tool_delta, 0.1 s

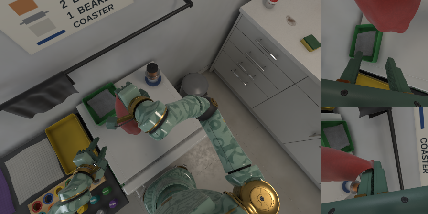R -129 503 208, -59 57 57, -33 -81 48, 2. L -238 690 62, 5 66 75, 43 66 -61, 43. Base. Camera 1795, 0 95 31, 100 0 0

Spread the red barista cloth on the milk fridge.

R500500501503497505499 L501502501501501495500 B500500500
